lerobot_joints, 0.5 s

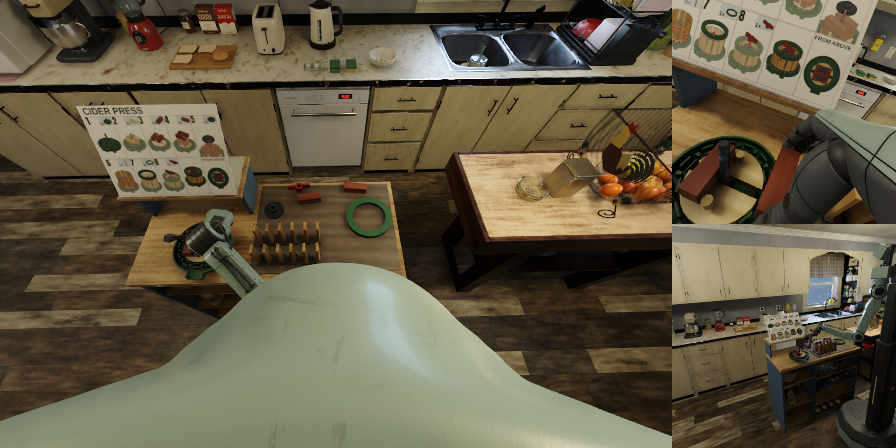R joints -50 10 98 -17 -72 56, 490 434 964, -1 33 -94, 100 0 -1, 94, tips 20 1 150, 27 113 150, 5 114 150, -16 109 145. Torso joints 780. Base. Camera 97 2 1743, 50 1 -87, 3 -100 0
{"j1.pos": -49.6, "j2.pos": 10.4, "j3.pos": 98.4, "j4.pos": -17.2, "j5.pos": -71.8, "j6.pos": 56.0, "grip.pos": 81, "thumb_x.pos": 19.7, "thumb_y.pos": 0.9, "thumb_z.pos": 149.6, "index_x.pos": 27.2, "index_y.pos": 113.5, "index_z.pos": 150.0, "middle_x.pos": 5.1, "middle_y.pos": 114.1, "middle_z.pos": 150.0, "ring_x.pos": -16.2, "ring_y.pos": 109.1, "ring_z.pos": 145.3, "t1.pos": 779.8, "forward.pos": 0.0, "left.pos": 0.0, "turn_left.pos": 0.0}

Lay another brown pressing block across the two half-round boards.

{"j1.pos": -53.6, "j2.pos": 15.6, "j3.pos": 83.7, "j4.pos": -20.6, "j5.pos": -63.2, "j6.pos": 63.1, "grip.pos": 68, "thumb_x.pos": 21.8, "thumb_y.pos": 36.0, "thumb_z.pos": 148.6, "index_x.pos": 26.9, "index_y.pos": 90.8, "index_z.pos": 150.9, "middle_x.pos": 5.3, "middle_y.pos": 102.7, "middle_z.pos": 149.9, "ring_x.pos": -16.3, "ring_y.pos": 109.3, "ring_z.pos": 145.3, "t1.pos": 779.9, "forward.pos": 0.0, "left.pos": 0.0, "turn_left.pos": 0.0}
